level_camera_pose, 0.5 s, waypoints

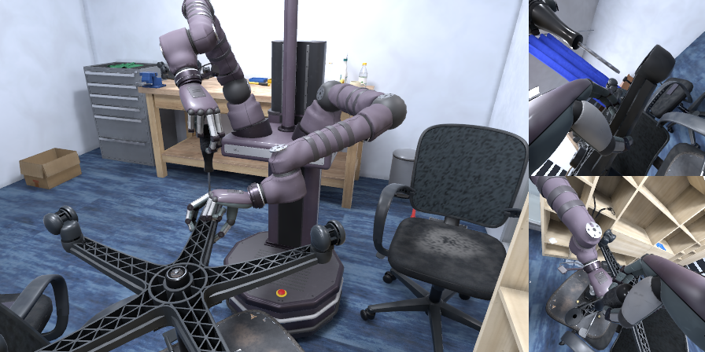R -142 283 818, -2 100 1, 58 2 -82, 28, tips 17 19 140, 24 61 141, 6 62 140, -9 36 57, -23 36 52. L -157 486 741, -58 77 -27, 81 58 -10, 44, tips 15 -9 140, 24 -66 141, 6 -70 141, -9 -36 58, -23 -36 52. Camera 1370, 0 41 91, 100 0 0
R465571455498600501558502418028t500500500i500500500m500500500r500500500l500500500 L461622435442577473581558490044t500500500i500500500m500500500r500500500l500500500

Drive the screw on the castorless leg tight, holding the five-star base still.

R464571454500600500600500505012t498526493i498487495m500488495 L461622435443577472582557489030t501468493i498515496m500517494
